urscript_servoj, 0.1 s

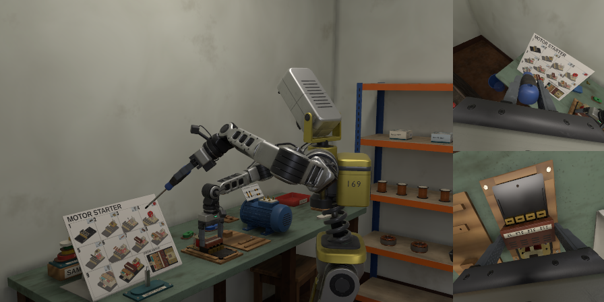R joints 67 33 -85 83 -108 80 -98, 483 -159 58, 0 0 -100, 51 86 0, 98. L joints 139 72 -116 125 -108 67 57, 482 290 424, 79 0 -61, 0 -100 0, 32. Torso joints 468. Base. Camera 59 1747 717, 18 -97 -14, -98 -18 0
servoj([1.1686, 0.5754, -1.4841, 1.4556, -1.8931, 1.3972, -1.7169]) # right
rq_move(28) # right
servoj([2.4327, 1.2572, -2.0317, 2.1809, -1.8911, 1.1720, 0.9945]) # left
rq_move(181) # left
set_torso([0.468])
set_base([0.000, 0.000, 0.0000])

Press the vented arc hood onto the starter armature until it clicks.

servoj([1.1455, 0.5587, -1.4967, 1.4139, -1.9090, 1.3676, -1.7321]) # right
rq_move(51) # right
servoj([2.4271, 1.2485, -2.0336, 2.1715, -1.8925, 1.1661, 0.9953]) # left
rq_move(202) # left
set_base([0.000, 0.000, -0.0002])
